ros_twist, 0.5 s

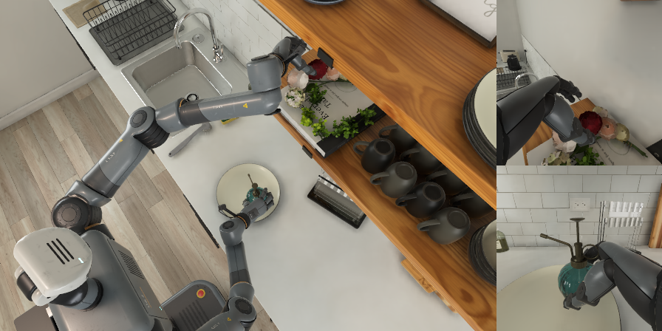R 591 148 990, 42 55 -72, 91 -31 28, 75, tips 17 2 125, 28 93 127, 6 93 125, -17 91 121. L 824 194 1586, 69 -24 -68, -33 -94 0, 77, tips 17 0 124, 28 -94 125, 6 -94 125, -17 -94 121. Camera 317 -306 2348, 22 39 -89, 81 -59 -6

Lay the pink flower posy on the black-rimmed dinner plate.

right_twist: {linear: {x: 0.000, y: 0.000, z: -0.007}, angular: {x: 0.00, y: 0.00, z: 0.00}}
right_gripper: {position: 0.060}
right_thumb: {thumb_x: 0.000, thumb_y: 0.000, thumb_z: 0.000}
right_index: {index_x: 0.000, index_y: 0.000, index_z: 0.000}
right_middle: {middle_x: 0.000, middle_y: 0.000, middle_z: 0.000}
right_ring: {ring_x: 0.000, ring_y: 0.000, ring_z: 0.000}
left_twist: {linear: {x: 0.008, y: 0.000, z: -0.002}, angular: {x: 0.00, y: 0.00, z: 0.00}}
left_gripper: {position: 0.077}
left_thumb: {thumb_x: 0.000, thumb_y: 0.000, thumb_z: 0.000}
left_index: {index_x: 0.000, index_y: 0.000, index_z: 0.000}
left_middle: {middle_x: 0.000, middle_y: 0.000, middle_z: 0.000}
left_ring: {ring_x: 0.000, ring_y: 0.000, ring_z: 0.000}
